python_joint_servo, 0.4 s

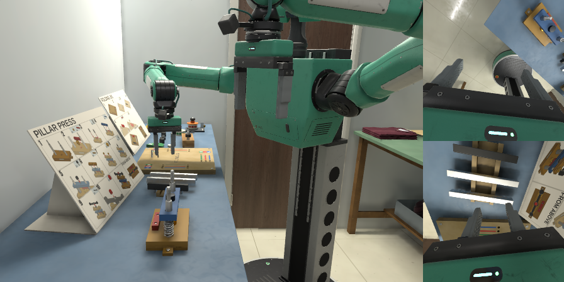R joints 96 42 -99 117 -89 84 2, 500 -153 124, 0 -1 -100, 95 -30 0, 45. L joints 136 58 -119 100 114 -97 37, 539 375 348, 0 0 -100, 0 -100 0, 110. Torso joints 626. Base. Camera 941 838 431, -52 -82 -24, -84 54 2
right.servo_j([1.679, 0.729, -1.734, 2.043, -1.546, 1.458, 0.038])
right.gripper.move(0.045)
left.servo_j([2.381, 1.019, -2.082, 1.749, 1.996, -1.699, 0.651])
left.gripper.move(0.110)
torso.move(0.626)
base.move(0.000, 0.000, 0.000)

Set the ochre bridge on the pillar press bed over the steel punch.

right.servo_j([1.713, 0.906, -1.719, 2.148, -1.521, 1.499, 0.137])
right.gripper.move(0.046)
left.servo_j([2.382, 1.019, -2.082, 1.750, 1.996, -1.699, 0.652])
base.move(0.000, 0.000, 0.001)
